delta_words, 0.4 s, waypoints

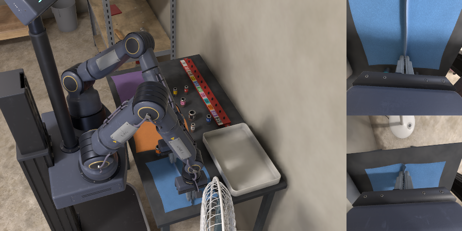R 62 1211 780, 0 100 0, -95 0 -32, 4. L -4 1212 961, 0 100 0, -95 0 -33, 2. Base. Camera 1225, 0 70 71, 100 0 0

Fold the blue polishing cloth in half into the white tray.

R left 1 up 20 close 4 L up 20 close 2 B500500500
